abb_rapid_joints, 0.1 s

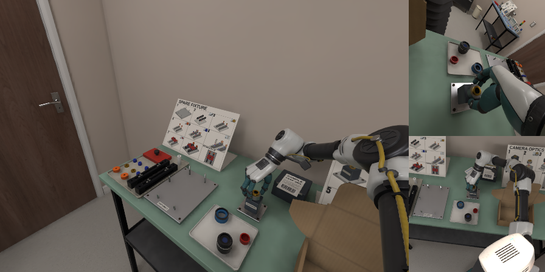R joints -43 117 65 -9 73 57, 434 -479 941, 0 0 -100, 17 99 0, 40, tips 15 19 124, 24 74 125, 6 74 125, -10 40 62, -22 39 56. Torso joints 289. Base. Camera 112 -53 1418, 76 -46 -45, -50 -86 4
MoveAbsJ [-43.2,116.9,65.0,-8.8,73.3,56.9], vmax, fine, tool0;
g_MoveTo 39.8;
Set_thumb [15.1,19.1,124.1];
Set_index [24.2,73.7,125.3];
Set_middle [5.7,74.1,125.3];
Set_ring [-10.0,40.3,62.0];
Set_little [-21.8,39.0,56.2];
Set_torso [289.1];
Set_base [0.0,0.0,0.0];

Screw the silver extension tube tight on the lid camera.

MoveAbsJ [-42.9,116.5,65.1,-9.3,73.3,57.0], vmax, fine, tool0;
g_MoveTo 40.0;
Set_thumb [14.6,18.7,124.1];
Set_index [24.2,74.3,125.3];
Set_middle [5.7,73.7,124.5];
Set_ring [-10.0,40.4,63.3];
Set_little [-21.5,39.2,57.3];
Set_base [0.0,0.1,0.0];
